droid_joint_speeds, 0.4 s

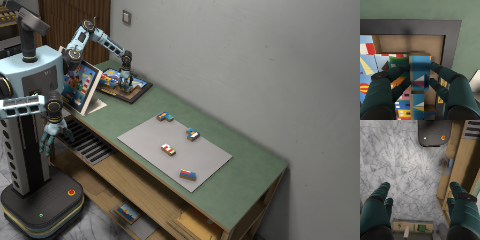R joints 113 47 -97 101 -73 97 144, 461 -191 290, 0 0 -100, 0 100 0, 112, tips 19 -66 131, 19 66 131, -19 66 131, -19 -66 131. L joints 62 130 -102 99 -75 55 -118, 115 642 67, 0 0 -100, 17 -98 0, 34, tips 18 25 131, 19 -25 131, -19 -25 131, -19 25 130. Torso joints 699. Base. Camera 1386 -871 1301, -38 71 -59, 82 56 15

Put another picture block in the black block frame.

[0.00, 0.00, 0.00, 0.00, 0.00, 0.00, 0.00, 0.00, 0.000, 0.000, 0.000, 0.000, 0.000, 0.000, 0.000, 0.000, 0.000, 0.000, 0.000, 0.000, 0.01, -0.05, -0.07, -0.03, 0.00, -0.07, 0.00, 0.82, 0.000, 0.000, 0.000, 0.000, 0.000, 0.000, 0.000, 0.000, 0.000, 0.000, 0.000, 0.000, 0.000, 0.000, 0.000, 0.000]
